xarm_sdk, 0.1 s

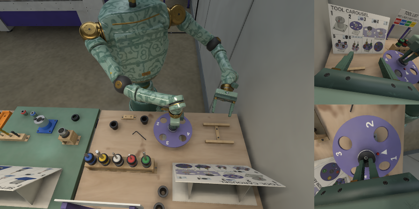R 528 22 152, 1 0 -100, -90 43 -1, 14. L 595 267 228, 69 -61 -40, -66 -75 1, 75. Base. Camera 921 -215 971, -56 20 -81, 38 93 -3
right.set_servo_cartesian([527.8, 21.9, 152.1, -179.6, 0.2, -115.7])
right.set_gripper_position(105)
left.set_servo_cartesian([594.9, 266.9, 228.4, 179.0, -66.4, -40.3])
left.set_gripper_position(579)
base.move(0.0, 0.0, 0.0)

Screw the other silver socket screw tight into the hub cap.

right.set_servo_cartesian([536.9, 27.8, 152.6, -179.8, 0.0, -115.7])
left.set_servo_cartesian([595.1, 267.0, 228.2, 179.0, -66.4, -40.3])
base.move(-0.2, 0.0, 0.0)
